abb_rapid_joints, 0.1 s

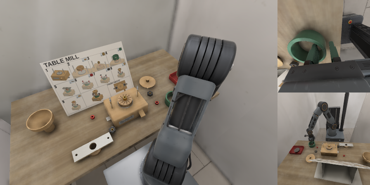R joints 54 21 124 0 35 36, 280 -299 41, 0 -1 -100, -100 -1 0, 32. Torso joints 488. Base. Camera 7 127 662, 56 -33 -76, -51 -86 0
MoveAbsJ [53.5,20.7,123.7,-0.4,35.4,36.3], vmax, fine, tool0;
g_MoveTo 32.0;
Set_torso [488.1];
Set_base [0.0,0.0,0.0];

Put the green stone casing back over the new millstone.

g_MoveTo 0.0;
